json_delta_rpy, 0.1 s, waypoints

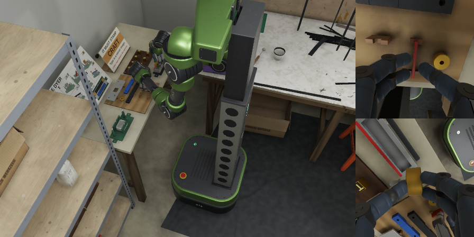R 437 -255 903, 1 0 -100, -87 49 -1, 15, tips 0 -16 145, 12 15 146, -12 15 146. L 455 -100 830, 0 -1 -100, 1 -100 1, 9, tips 0 13 145, 12 -13 147, -12 -13 146. Base. Camera -238 1089 2369, 23 -54 -81, -94 -34 -4

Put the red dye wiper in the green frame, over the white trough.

{"right": {"position": {"x": 0.1, "y": 0.5, "z": 0.7}, "grip": 0.01, "thumb": {"thumb_x": 0.0, "thumb_y": 13.3, "thumb_z": -5.1}, "index": {"index_x": 0.0, "index_y": -13.7, "index_z": -5.7}, "middle": {"middle_x": 0.0, "middle_y": -12.7, "middle_z": -5.6}}, "left": {"position": {"x": -0.8, "y": -0.1, "z": -14.3}, "rotation": {"roll": 0.0, "pitch": 0.4, "yaw": 0.0}, "thumb": {"thumb_x": 0.0, "thumb_y": -1.0, "thumb_z": -0.4}, "index": {"index_x": 0.0, "index_y": -0.8, "index_z": -0.9}, "middle": {"middle_x": 0.0, "middle_y": -0.5, "middle_z": 0.0}}, "base": {"forward": -0.8, "left": -0.1, "turn_left": 0.0}}
